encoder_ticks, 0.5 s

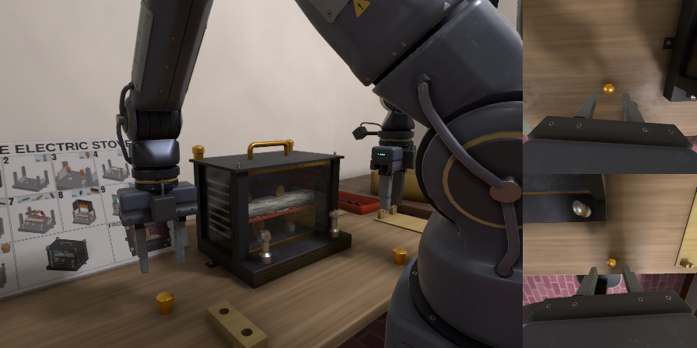R joints -36 23 -18 130 -20 36 33, 320 -124 134, 0 0 -100, 6 -100 0, 45. L joints 13 34 -4 100 -25 44 -6, 457 329 88, -1 0 -100, -14 -99 0, 45. Torso joints 489. Base. Camera -1 492 311, 77 -62 -18, -63 -78 -1
1643,2313,1845,3523,1816,2460,2420,45,2197,2433,2007,3188,1758,2543,1981,45,489,0,0,2048

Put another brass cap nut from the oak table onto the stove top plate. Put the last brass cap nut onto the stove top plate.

1649,2468,1815,3605,1738,2225,2370,45,2199,2464,1978,3205,1763,2486,2053,45,489,0,0,2048
